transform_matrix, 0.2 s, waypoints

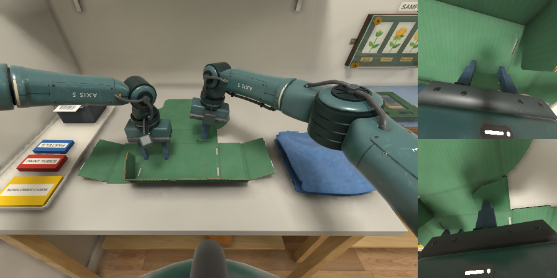R 593 17 22, 1 19 -98, -1 -98 -19, 0. L 505 159 15, 0 0 -100, 0 100 0, 50. Base. Head 0 42. Camera 110 0 435, 74 0 -67, 0 -100 0
right matrix: 1.000 -0.009 0.009 0.593 -0.010 -0.982 0.189 0.017 0.007 -0.189 -0.982 0.022; gripper: 0.000
left matrix: -1.000 -0.004 0.004 0.505 -0.004 1.000 0.000 0.159 -0.004 0.000 -1.000 0.015; gripper: 0.050
base: 0.000 0.000 0.000
head: 0.001 0.734

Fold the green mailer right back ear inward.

right matrix: 1.000 -0.009 0.006 0.581 -0.010 -0.982 0.188 -0.002 0.004 -0.188 -0.982 0.042; gripper: 0.001
left matrix: -1.000 0.013 -0.006 0.504 0.013 1.000 0.000 0.159 0.006 -0.001 -1.000 -0.003
